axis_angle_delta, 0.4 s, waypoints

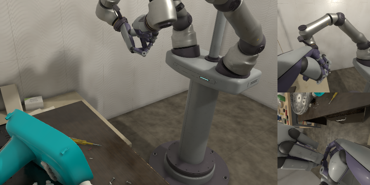R 461 38 1000, -68 74 -4, 40 33 -85, 0, tips 17 42 113, 24 57 114, 5 32 81, -11 28 72. L 487 39 1028, -54 -24 -81, -8 97 -23, 1, tips 17 -43 137, 23 -61 138, 6 -60 137, -11 -28 72. Camera 1171 747 1340, -58 -65 -49, -76 65 5

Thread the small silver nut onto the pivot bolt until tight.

right position: 0.0 0.0 0.0; thumb: 0.0 0.3 -0.3; index: 0.0 -0.3 -0.1; middle: 0.0 0.0 0.0; ring: 0.0 0.0 0.0
left position: 0.0 0.0 0.0; rotation: 0.57 0.19 0.80 2.6; gripper: 0.3; thumb: 0.0 0.1 0.0; index: 0.0 -0.1 0.0; middle: 0.0 -0.2 0.0; ring: 0.0 0.0 0.0
